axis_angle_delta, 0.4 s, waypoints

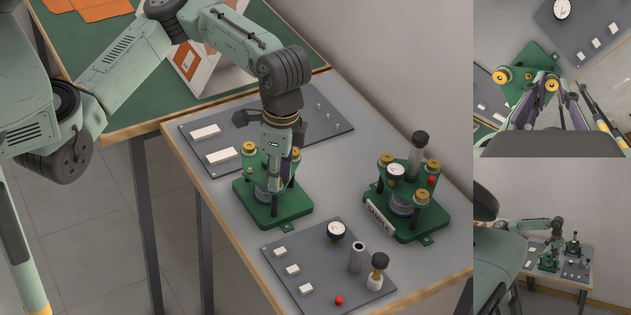R 572 -215 118, 0 0 -100, -73 -68 0, 23. Base. Camera 64 -927 1005, 37 62 -69, 86 -50 1

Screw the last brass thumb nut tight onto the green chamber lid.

position: 0.0 0.1 0.0; rotation: 0.00 0.00 -1.00 50.8; gripper: 1.9
base: 0.0 0.0 0.0
